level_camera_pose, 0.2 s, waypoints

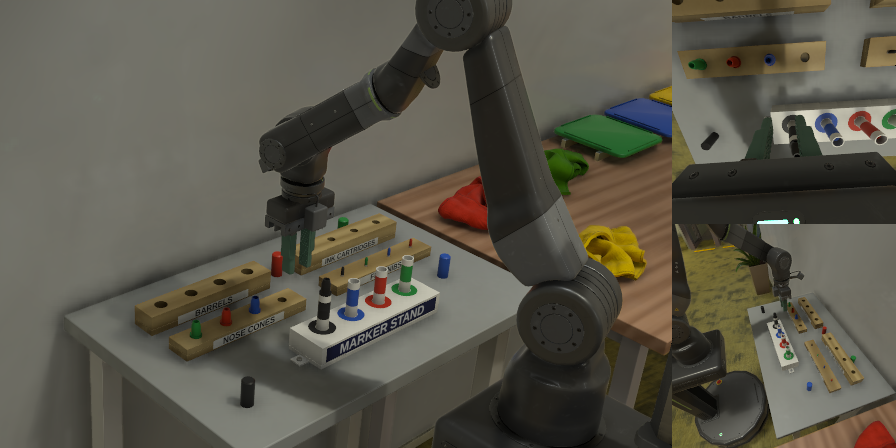R 2 815 1493, 0 100 0, 69 0 72, 28. Base. Camera 960, 4 44 90, 100 -8 0
R500704623500600500569500572028 B500500500

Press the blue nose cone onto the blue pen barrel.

R491711629500600500570500572028
